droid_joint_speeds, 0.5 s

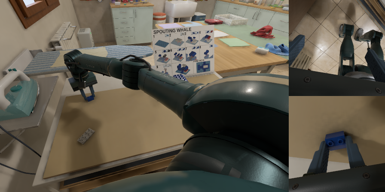R joints 77 14 -73 34 -108 86 28, 640 -206 852, 1 0 -100, 16 99 0, 31. L joints -6 121 33 125 -50 91 -133, 301 282 1125, 0 0 -100, 0 -100 0, 110. Torso joints 373. Base. Head -45 43. Camera 88 -59 1307, 52 -52 -68, -71 -71 0

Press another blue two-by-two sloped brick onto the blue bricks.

[0.12, 0.15, 0.03, 0.27, 0.05, 0.20, 0.16, 0.82, 0.00, 0.00, 0.00, 0.00, 0.00, 0.00, 0.00, 0.00, 0.000, 0.000, 0.000, 0.000, 0.00, 0.00]
